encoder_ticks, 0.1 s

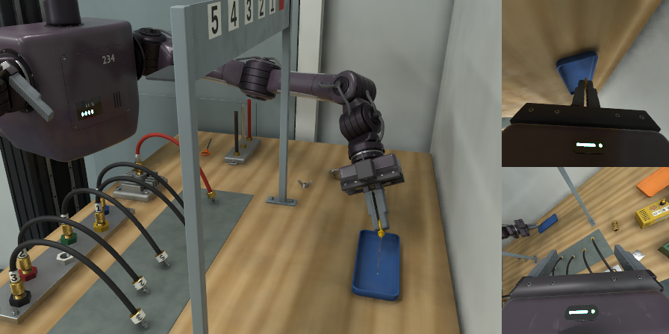R joints 88 118 -34 141 -73 29 -35, 360 -347 283, 72 17 -68, -9 -94 -33, 110. L joints 76 23 -63 49 -58 1 20, 750 87 49, 45 -56 -70, 89 21 41, 4. Torso joints 582. Base. Camera 940 -670 493, -48 78 -40, 85 53 0
3046,3395,1657,3648,1219,2374,1650,110,2915,2314,1331,2602,1389,2062,2276,4,582,0,0,2048

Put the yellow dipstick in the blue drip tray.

3046,3395,1657,3648,1218,2374,1650,110,2912,2312,1329,2597,1393,2064,2272,0,582,0,0,2048
